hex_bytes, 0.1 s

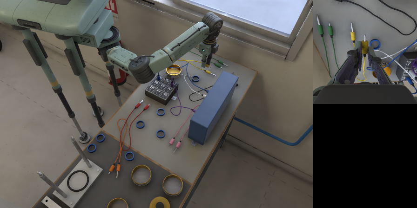R 221 957 918, 0 100 0, -60 0 -80, 12. Base. Camera 1963, -2 82 57, 100 3 0

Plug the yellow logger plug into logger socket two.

8798EF7E77FE8057BEFFF800800800
